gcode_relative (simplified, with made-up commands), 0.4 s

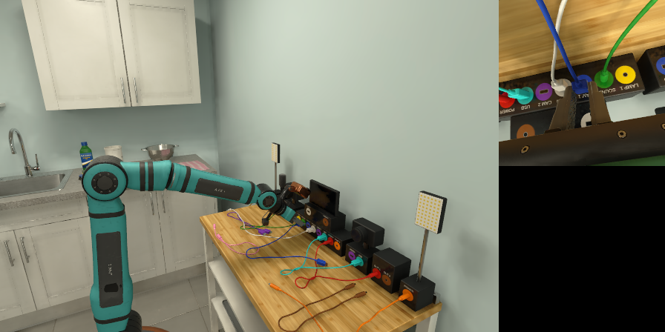R 769 -201 927, 72 -17 -67, 24 97 0, 18. Camera -49 -910 1482, 60 76 -27, 78 -62 -3

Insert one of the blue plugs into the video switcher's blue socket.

G91 G1 X2.0 Y-1.3 Z-6.1 A0.0 B0.0 C0.0 S9.5
